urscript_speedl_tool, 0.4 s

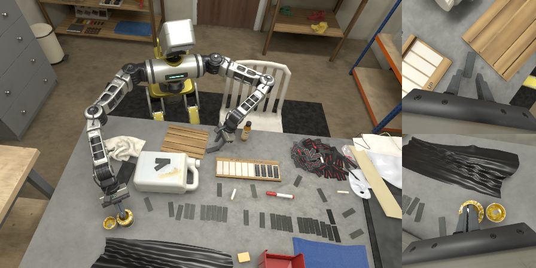R -287 1055 338, 27 81 -52, -89 0 -46, 1. L 142 1091 734, -33 94 -11, -33 0 94, 33. Base. Camera 1848, 4 81 59, 100 -4 0

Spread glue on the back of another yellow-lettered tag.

speedl(in_tool([0.037, -0.002, -0.050, 0.00, 0.00, 0.00]), a=5) # right
rq_move(254) # right
speedl(in_tool([0.000, 0.000, 0.000, 0.00, 0.00, 0.00]), a=5) # left
rq_move(179) # left
set_base([0.000, 0.000, 0.000])
